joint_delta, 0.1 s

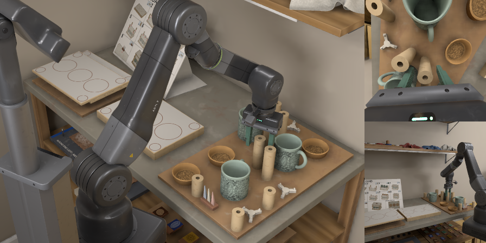R joints 22 42 83 1 55 -23, 519 -252 98, 0 1 -100, -1 100 1, 58. Torso joints 498. Base. Camera -771 -671 1142, 72 38 -58, 47 -88 1

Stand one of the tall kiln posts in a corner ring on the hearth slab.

R500503502500494500500 B500500500
